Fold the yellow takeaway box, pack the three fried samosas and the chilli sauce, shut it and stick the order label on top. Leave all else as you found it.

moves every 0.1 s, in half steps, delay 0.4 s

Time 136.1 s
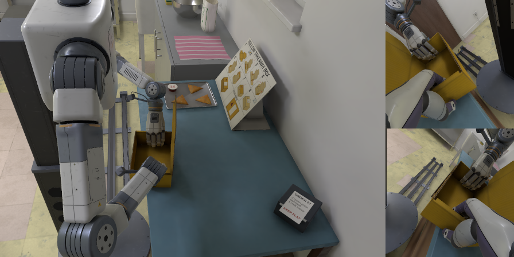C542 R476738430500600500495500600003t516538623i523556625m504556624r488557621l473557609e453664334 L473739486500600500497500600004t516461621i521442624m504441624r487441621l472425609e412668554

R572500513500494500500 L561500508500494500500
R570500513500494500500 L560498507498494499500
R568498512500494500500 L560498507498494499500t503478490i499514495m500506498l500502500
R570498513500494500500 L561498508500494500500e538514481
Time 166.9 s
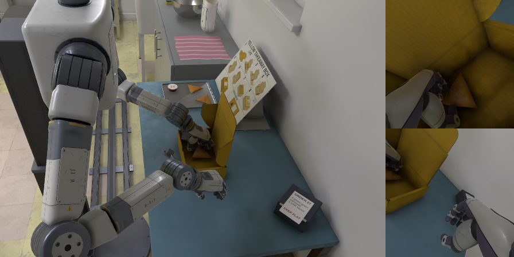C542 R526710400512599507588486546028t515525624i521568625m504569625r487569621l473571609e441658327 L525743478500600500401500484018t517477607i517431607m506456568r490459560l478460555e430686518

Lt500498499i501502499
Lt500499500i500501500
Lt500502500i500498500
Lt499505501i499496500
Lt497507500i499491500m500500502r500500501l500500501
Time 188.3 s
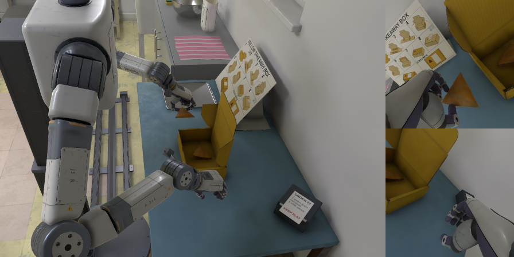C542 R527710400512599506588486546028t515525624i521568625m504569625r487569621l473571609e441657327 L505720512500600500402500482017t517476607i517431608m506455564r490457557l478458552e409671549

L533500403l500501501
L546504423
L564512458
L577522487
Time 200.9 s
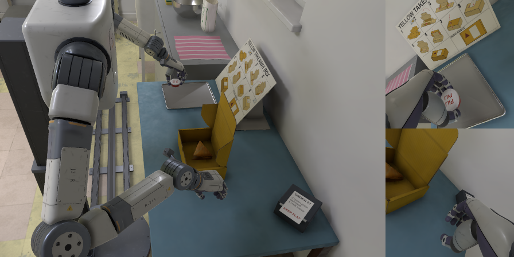C542 R527710400512599506588486546028t515525624i521568625m504569625r487569621l473571609e441657327 L497717564500600501404500473042t515482624i521426625m504424625r488429622l472428609e399638575

L515490386500508500500
L516490385497508501500
L517490388497508501500
L517492388500506500500
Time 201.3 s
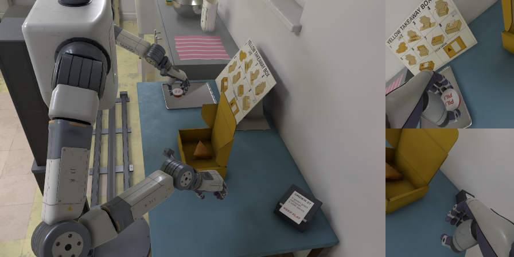C542 R527710400512599506588486546028t515525624i521568625m504569625r487569621l473571609e441658327 L500715540500600501403500477042t515482624i521426625m504424625r488429622l472428609e402652567

L518494386500504500500
L519496384e547564418
L519498387500502500500
L521500388
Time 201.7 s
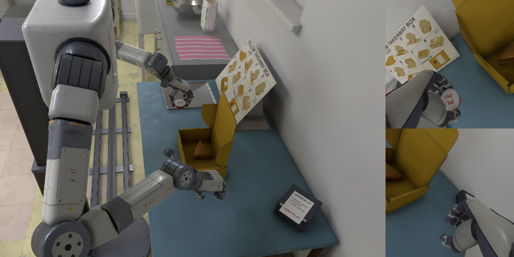C542 R527710400512599506588486546028t515525624i521568625m504569625r487569621l473571609e441658327 L503713516500600500402500483042t515482624i521426625m504424625r488429622l472428609e409668554

L524500387
L531502392
L540506395e562524416
L550510402e583512439
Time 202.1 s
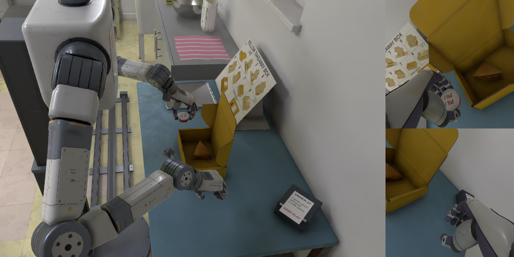C542 R527710400512599506588486546028t515525624i521568625m504569625r487569621l473571609e441658327 L507712492500600500401500484042t515482624i521426625m504424625r488429622l472428609e419680536

L560514405e588504440
L563518412e574500431
L557524418e557496429
L540548440e534496450
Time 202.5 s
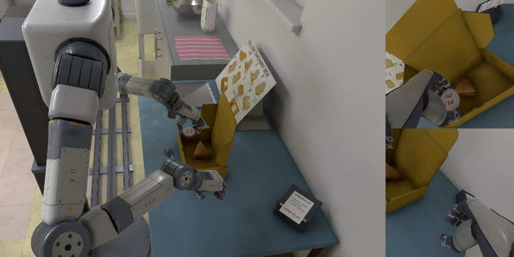C542 R526710400512599506588486546028t515525624i521568625m504569625r487569621l473571609e441658327 L514713469500600500401500484042t515482624i521426625m504424625r488429622l472428609e433686518

L522572464e512498474
L509582486
L501574498
L498560503
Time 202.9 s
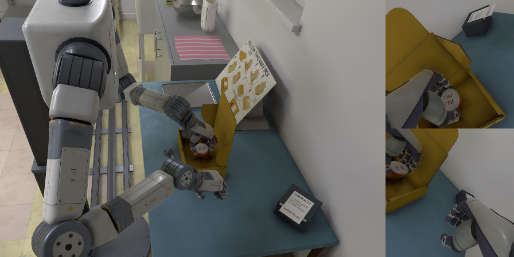C542 R527710400512599506588486546028t515525624i521568625m504569625r487569621l473571609e441657327 L527718451500600501401500484042t515482624i521426625m504424625r488429622l472428609e445685505

L499540502
L500520500t501489498i499506499
hold
L499502502
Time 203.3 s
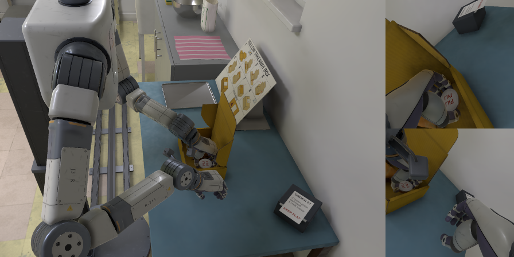C542 R527710400512599506588486546028t515525624i521568625m504569625r487569621l473571609e441657327 L529733448499600500401500484042t515482624i521426625m504424625r488429622l472428609e445685503

hold
hold
Lt500495500i500503500m500502500
Lt500500501i500501500m500501500
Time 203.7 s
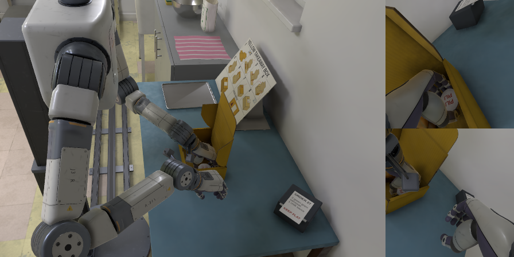C542 R527710400512599507588486546028t515525624i521568625m504569625r487569621l473571609e441657327 L529737448500600500401500484042t515482624i521425625m504424625r488429622l472428609e444685503

Lt500502500i500498500m500498500r500498500l500498500
Lt500503500i500496500m500496500r500495500l500495500
Lt500507499i500491500m500491500r500488500l500486500
Lr500488500l500487500
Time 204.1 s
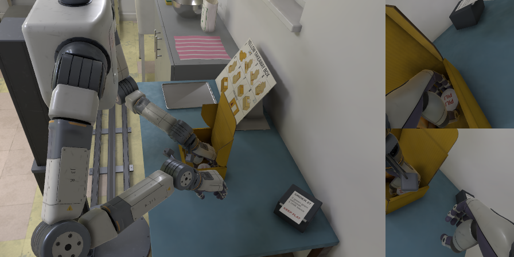C542 R527710400512599507588486546028t515525624i521568625m504569625r487569621l473571609e441657327 L529737448500600500401500484043t515483624i521425625m504424625r488429622l472428609e444685503

Lt500505500m500496500
hold
hold
hold
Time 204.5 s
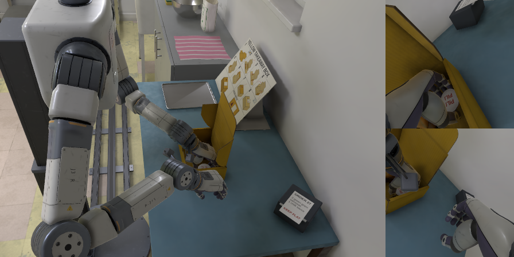C542 R527710400512599507588486546028t515525624i521568625m504569625r487569621l473571609e441657327 L529737448500600500401500484054t515488624i521419625m504418625r488421622l472418610e444685503

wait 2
L500468500
L498436503
L486426522e495502523
L469440545e479502544
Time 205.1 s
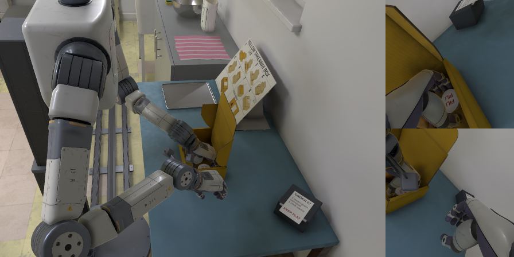C542 R527710400512599507588486546028t515525624i521568625m504569625r487569621l473571609e441657327 L529737448500600500401500484060t515491624i521416625m504415625r488415622l472413609e444685503

L455460568e459502564
L444478588e444498578
L438490598e433492588
L440492599e433484590
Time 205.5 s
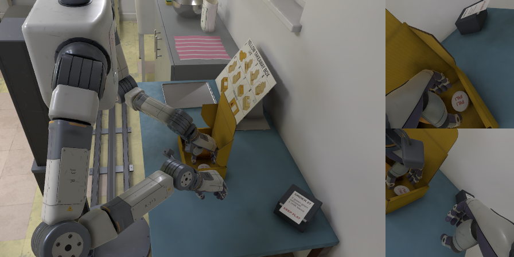C542 R527710400512599507588486546028t515525624i521568625m504569625r487569621l473571609e441658327 L526724453500600500401500484060t515491624i521416625m504415625r488415622l472413609e442686508

L450494601e440474592
L462496606e448466593
L471500609e455456594
L476500613
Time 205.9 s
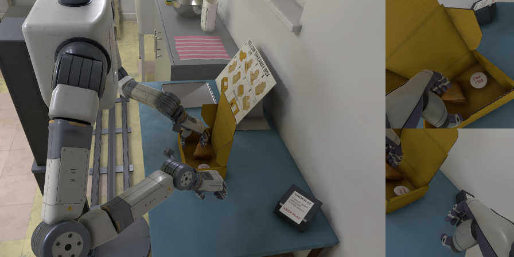C542 R527710400512599507588486546028t515525624i521568625m504569625r487569621l473571609e441657327 L513721472500600500401500484060t515491624i521416625m504415625r488415622l472413609e429684526

L478500617
L482500607
L490500569
hold
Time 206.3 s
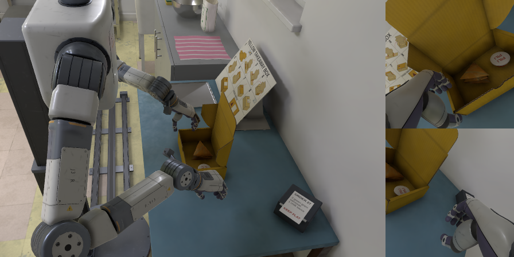C542 R527710400512599507588486546028t515525624i521568625m504569625r487569621l473571609e441657327 L507720495500600500401500485060t515491624i521416625m504415625r488415622l472413609e419675546

hold
hold
hold
hold
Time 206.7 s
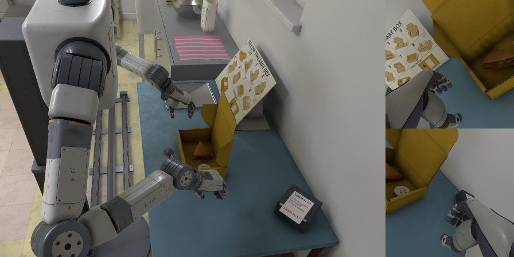C542 R526710400512599507588486546028t515525624i521568625m504569625r487569621l473571609e441657327 L504720510500600500401500485060t515491624i521416625m504415625r488415622l472413609e413666557

Re520482484
Re538462470
Re545454467
Re544456471
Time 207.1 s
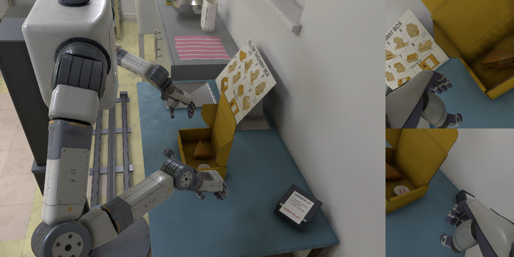C542 R527710400512599507588486546028t515525624i521568625m504569625r487569621l473571609e441657327 L504720510500600500401500484060t515491624i521416625m504415625r488415622l472413609e414667557

R500500500e544458476
Re542460482
Re540462485
Re539462487
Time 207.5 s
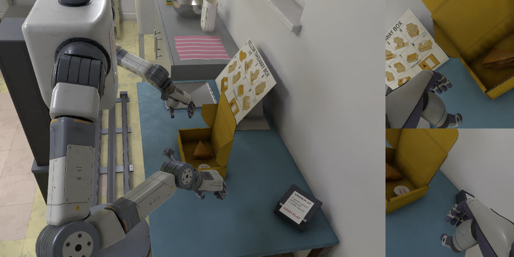C542 R527710400512599506588486546028t515525624i521568625m504569625r487569621l473571609e449649321 L504720510500600500401500484060t515491624i521416625m504415625r488415622l472413609e414667557

R494498510503502495500t500489500i500511500m500511500r500511500l500510500e520480494 L502496504500504500500t500488500i500511500m500511500r500510500l500510500
R478492531508506484500t500477500i500523500m500519501r500521500l500520499 L508484510500514500500t500487500i500512500m500512500r500512500l500511500
R464488550512508474500t500467500i500532500m500528501r500526502l500525496 L513474517500522500500t500497500i500504500m500504500r500506500l500505499
R459484557513510468500t500472498i500525499m500522501r500523500l500519494 L513470517500524500500t500492499i500503500m500501500r500505500l500504499
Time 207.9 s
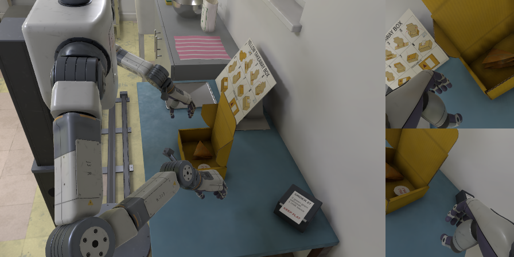C542 R527710400512599506588486546028t515525624i521568625m504569625r487569621l473571609e457641318 L504720510500600500401500484060t515491624i521416625m504415625r488415622l472413609e414667557

R462484556513510468500t500483498m500519499r500515499l500512495 L514470519500524500500t500499500i500503500m500503500
R463486555513510468500i500505498m500511499r500511498l499508496 L514470519500524500500t500497500l500503500
R466486554513510468500l500504498e409564558 L517470518500524500500t500494499i500504499m500503499
R466486554513510468500i500506498l500502499e412556565 L515472517500524500500t501483496i500509498m501504498
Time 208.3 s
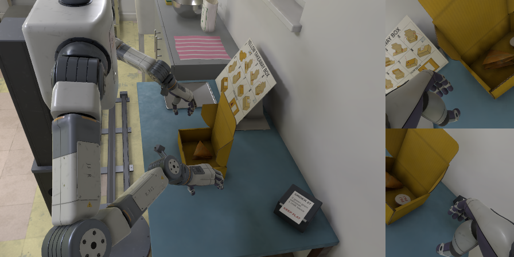C542 R521707409528595512586469539089t515494625i521600626m504595626r487596623l472596606e449649321 L506716512500600501400500497043t515482624i521424625m504423625r488425622l472423609e417661563

R468484558513510468500r500501500e416550570 L515472517500524500500t500497500i500501500m500501500
R473482561511508467500e427544575 L516472515500522500500t500505501i500497501m500499501
R487474565511506467500e451542573 L519476512499522502500m500498501
R505464571511504467500e478544572 L521478508499522502500
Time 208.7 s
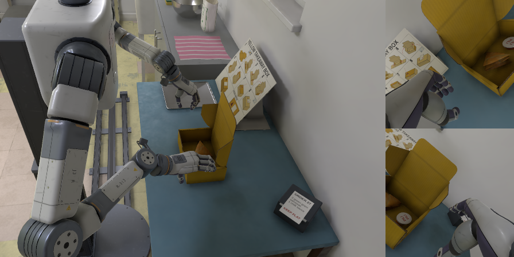C542 R515704420550585518579447529096t515488623i521601626m504606626r487607621l472603603e431662333 L510709516500600501401500515028t515473623i521431624m504429624r488428622l472426609e421652571

R516456579512502465500e506546570 L526480504499524502500
R525452580511500464500 L531482500499524502500
R530452580510500466500 L536482495498524503500
R536454575510500469500 L542484489498524503500
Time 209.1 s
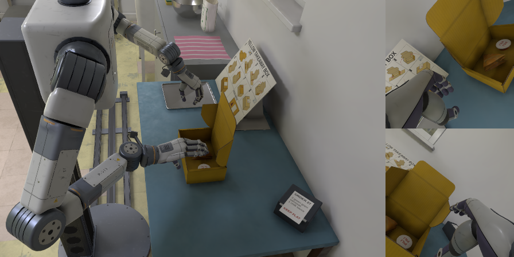C542 R512698434569569522566427520096t515488623i521604625m504606626r487607621l472604602e420671348 L513704518499600501405499531034t515477624i521428625m504428625r488428622l472426609e426645576

R545460567508498472500 L543488485498524503500
R565468555508498477500 L544490483498524503500
R583474545507500481500 L545490481498524503500
R596480539505500484500 L546492479498524503500
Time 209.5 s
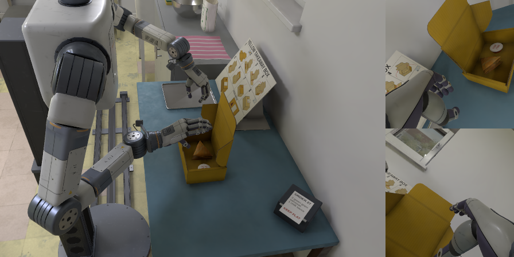C542 R519687451584548526546412513096t515488623i521604625m504606626r487607621l472604602e427680363 L521700518498600500412498547035t515478624i521428625m504428625r488428622l472426609e434644577

R582486531503500488500 L538492484498518503500
R543494515 L520496491499510502500
R508498503
L496498500
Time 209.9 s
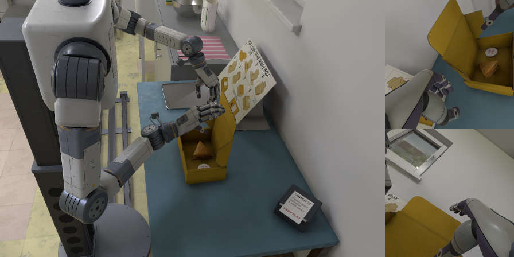C542 R535680462590533528532406509096t515488623i521604625m504606626r487607621l472604602e443685374 L530698514495600499422496562035t515478624i521428625m504428625r488428622l472426609e445647573

R497498498
R503502499
R506518502
R506532502
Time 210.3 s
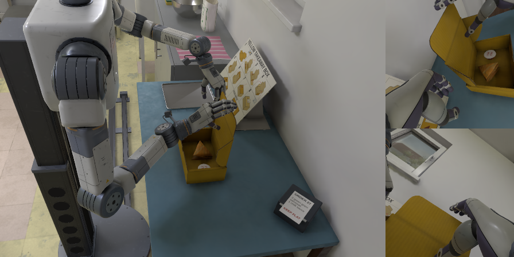C542 R541679464591531528530405509096t515488623i521604625m504606626r487607621l472604602e448685376 L532698512494600499425496566035t515478624i521428625m504428625r488428622l472426609e448648572

R497536501
R485530498
R473528495
R464526494i500495502
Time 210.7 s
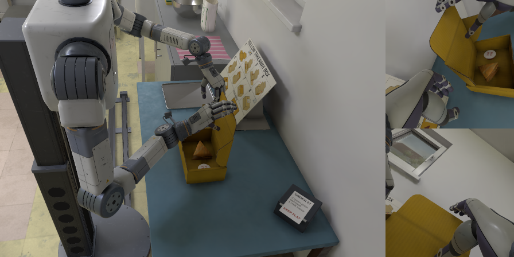C542 R542683464591531528530405509096t515488623i521604625m504606626r487607621l472604602e449685376 L532698513494600499425496566035t515478624i521428625m504428625r488428622l472426609e448648572

R459530493498498506500i499493503m500497500
R462534493497498508500i499490504r500495502
R464538494495500511500i499487505m500494501r501493503
R464538494495500516500i499484506m500491502r501491503e458498492
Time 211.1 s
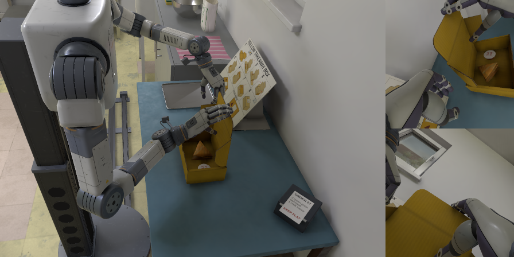C542 R537686463591529528528404508096t515488623i522613621m504610625r487611620l472604602e447685374 L532698513494600499425496566035t515478624i521428625m504428625r488428622l472426609e448648572

R464538494495500518500i499481507m500489502r501488504e453498492
R464536494495500518500i500479507m500489502r500488504e454496490
R465526495494500520500i500482505m500493501r500491503
R464522494493500522500i500487504m500496501r500499500
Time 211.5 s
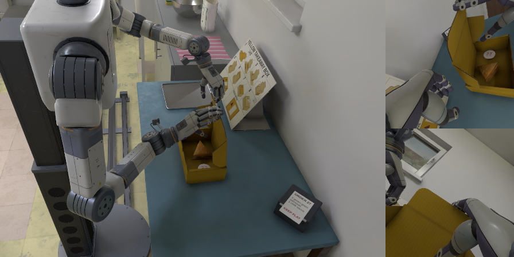C542 R528689461590533528531406509096t515488623i521616620m504612624r487613619l472604602e441685372 L532698512494600499425496566035t515478624i521428625m504428625r488428622l472426609e448648572

R465522492491500525500m500500501r500504499
R468526491491500530500i500494502m500504500r500506498
R477528495489500533500i499495501m500504499
R490526496488500537500i499497501m500504499
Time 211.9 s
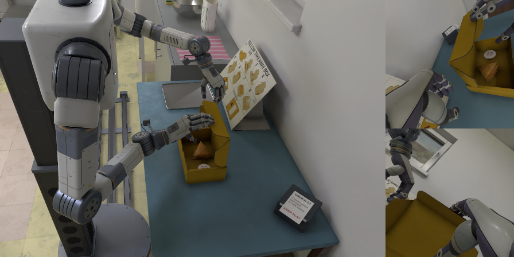C542 R520695460585545527543411513096t515488623i521600626m504601626r488601623l472604602e432684370 L532698513494600499425496566035t515478624i521428625m504428625r488428622l472426609e448648572

R504520498488500537500i499499500e470498526
R514516500489500536500i500501500m500501500e507506519
R527514503488500537500i500503499e537512516
R536510504489500536500i500504499e561516515
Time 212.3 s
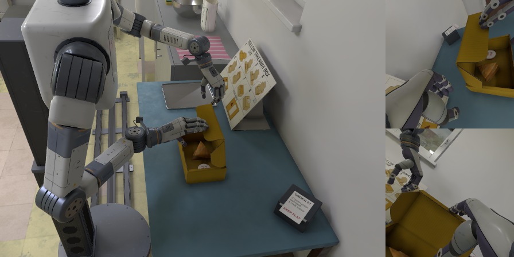C542 R515700459573565523562424519096t515488623i521598627m504605625r488607622l472604602e421682372 L532698513494600499425496566035t515478624i521428625m504428625r488428622l472426609e448648572

R527508505493500526500i500506498m500495501e551512509
Ri500506498m500493501
Ri500505498
Rm500494502
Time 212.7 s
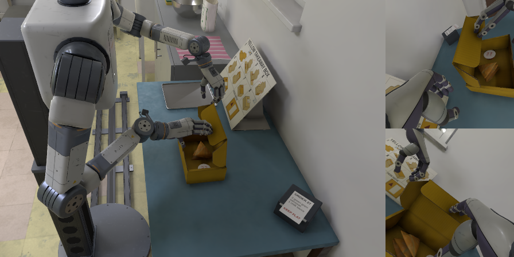C542 R519703459555582517578443524096t515488623i521599626m504611624r488607622l472604602e427684375 L532698512494600499425496566035t515478624i521428625m504428625r488428622l472426609e448648572

Rm500495502
hold
hold
R462498493498498506500t500507501i500495500m500492500r500493500l500495503
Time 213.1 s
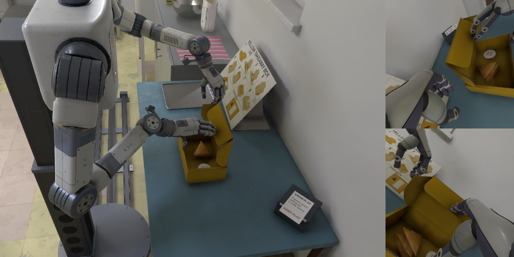C542 R520704459551585516581447525096t515488623i521602625m504607625r488607622l472604602e430684376 L532698513494600499425496566035t515478624i521428625m504428625r488428622l472426609e448648572

R426494482497496512500t500512502i500490500m500489500r500488500l500491505
R424498471493490519500t500515501m500489499r500488500l500491504
R451506457491484522500t500513500m500489499r500488500l501491504e510482431
R489508431492478521500t500510500i500494499m500488500r500488500l500492503e549474401
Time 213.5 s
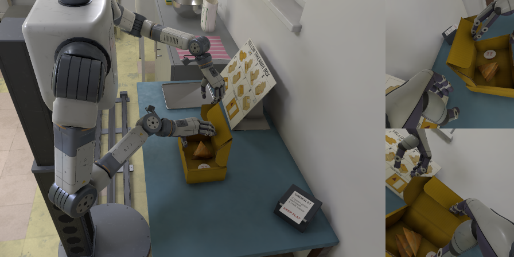C542 R517704459549585516582448525096t515489623i521600626m504603626r488605622l472603603e428684375 L532698513494600499425496566035t515478624i521428625m504428625r488428622l472426609e448648572

R519506410493476519500t500511500i500490500m500488501r500488500l500484502e572460375
R534500398491474518500t500512500i500489500m500488500r500488500e584438366
R535498396489474517500t500510500i500489500m500488500r500488500l500490499e592418366
R539494409490472515500t500509500i500489500m500494500r500495500
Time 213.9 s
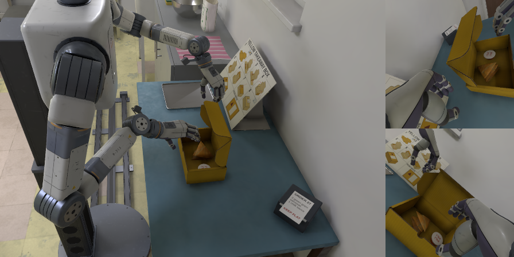C542 R506705449535592515585462537068t515506624i521590626m504588625r488589622l472592608e428680360 L532698513494600499425496566035t515478624i521428625m504428625r488428622l472426609e448648572

R544490426490472515500t500502500i500495500m500495500r500495500l500497500
R553482446489470514500t500503500i500496500
R557480458489470514500i500498500
R559476466489470514500t500507498i500494499m500497499l500499500
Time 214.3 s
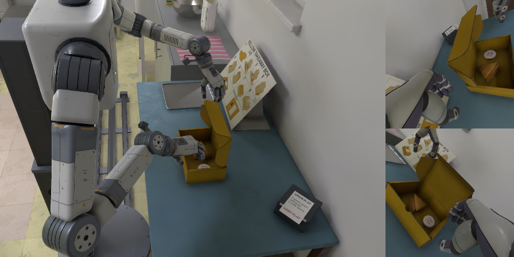C542 R512704429522597514579474555042t515518625i521576626m504574625r488575622l472577609e446664334 L532698512494600499425496566035t515478624i521428625m504428625r488428622l472426609e448648572

R560478472489472514500t500501500i500499500m499500500
R569482492489474514500
R581486514490478515500m500501500
R590490540489480517500
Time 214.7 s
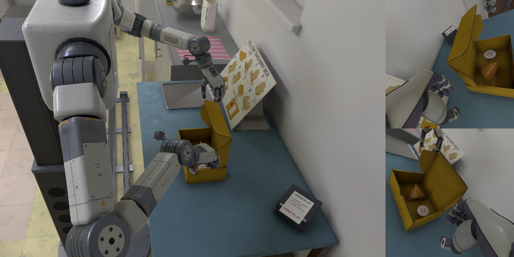C542 R523701419510599509567487573034t515522624i521571625m504571625r488573622l472575609e465647323 L532698513494600499425496566035t515478624i521428625m504428625r488428622l472426609e448648572

R590492552490484515500
R556496538494490510500
hold
R498500499
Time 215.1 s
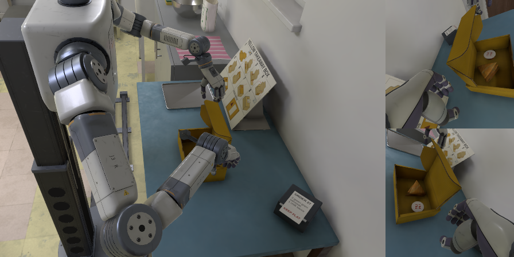C542 R539698420498600502555500584035t515521625i521571626m504572625r488573622l472574609e483645330 L532698512494600499425496566035t515478624i521428625m504428625r488428622l472426609e448648572

hold
hold
R498500522 L506502480
R494500543 L510500459
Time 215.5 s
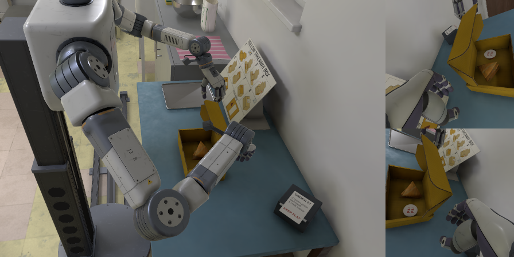C542 R547697425493600498551505586035t515521625i521571626m504572625r488573622l472574609e491647338 L532698513494600499425496566035t515478624i521428625m504428625r488428622l472426609e448648572

R490500553 L510500447
R491500549 L507500448
R490500546 L506500449
R492500542501500498500 L506498454
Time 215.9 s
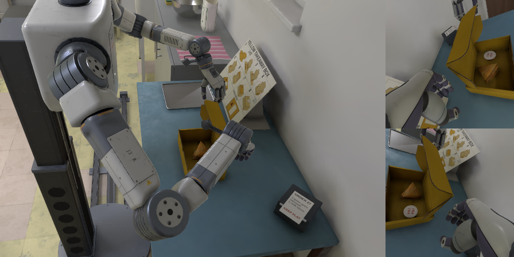C542 R546697429493600499551505586035t515521625i521571626m504572625r488573622l472574609e492649340 L533698508494600499425496566035t515478624i521428625m504428625r488428622l472426609e450650570

R492500540i501501500 L505500458
R490500539 L506500461501500498500
R488500535502500497500 L502500463
R485504528501500491500 L496504465502500494500
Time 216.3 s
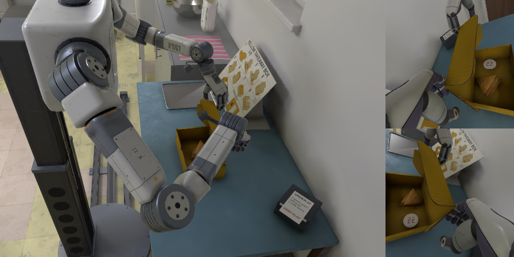C542 R544697438494600499551504586035t515521625i520571626m504572625r488573622l472574609e495652347 L535698498494600499425496566035t515478624i521428625m504428625r488428622l472426609e455654565

R470512514503500483500 L479510473502500485500t501498500
R457520501504500474500t501503500 L461518480504500474500
R449524491505500470500 L449526487503500469500t503494500
R448528493506500468500t502504499 L446528487504500467500t504493500
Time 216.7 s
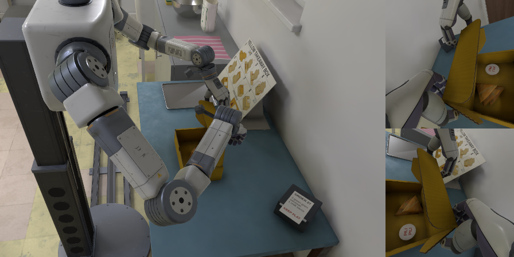C542 R542697445496600499551503586037t514520625i521572626m504572625r488573622l472574609e496654350 L535698492495600500424496565037t514480624i521428625m504428625r488428622l472426609e458656561

R452534493506500468500i500499499 L451532491505500465500
R455540493504500467500t502504499 L456538491505500465500t505493500
R462546493505500465500i500498500 L459544493505500465500
R467550493505500465500r500495500l500495500 L464548494505500465500t504493499i501501500
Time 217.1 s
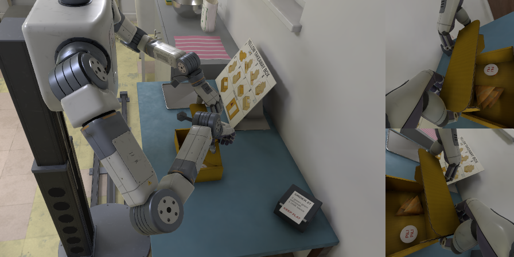C542 R533701445517598503551489585037t514520625i521573626m504572625r488573622l472574609e485660346 L527702488516599503425510566038t513481625i521428625m504428625r488428622l472426609e445661562

R468552494505500465500t501508499i500496500m500499500 L467550493505500465500t503493499
R473550495505500470500t501513498i500494499m500497500 L471552494506500468500
R482538495502500482500t501512498m500498500e442518506 L483540494505502482500t502493499i501503500
R495522497500500493500t500509498i501495499 Li501504500
